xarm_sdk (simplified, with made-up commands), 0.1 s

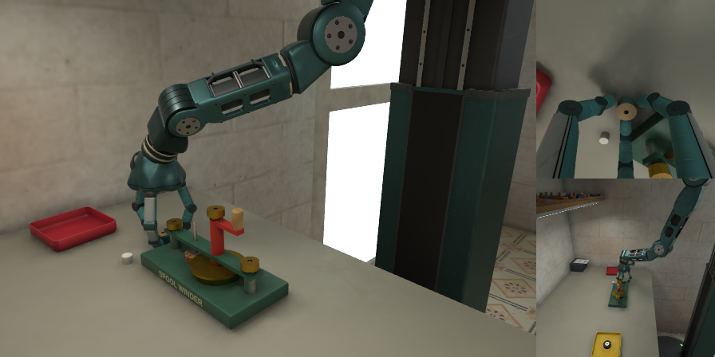R 435 -179 19, 0 0 -100, -42 91 0, 37, tips 0 -27 152, 23 13 152, -23 13 152. Base. Camera 628 484 340, -51 -80 -31, -84 54 0
arm.set_servo_cartesian([434.6, -179.5, 19.0, -179.9, 0.0, -155.0])
arm.set_gripper_position(211)
arm.move_thumb(0.0, -26.7, 152.0)
arm.move_index(23.1, 13.4, 152.2)
arm.move_middle(-22.9, 13.2, 151.9)
base.move(0.0, 0.0, 0.0)

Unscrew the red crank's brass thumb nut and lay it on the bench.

arm.set_servo_cartesian([433.8, -179.0, 38.9, -179.9, 0.0, -155.0])
arm.set_gripper_position(217)
arm.move_thumb(0.0, -27.4, 152.0)
arm.move_index(24.0, 13.7, 152.2)
arm.move_middle(-22.8, 12.8, 151.9)
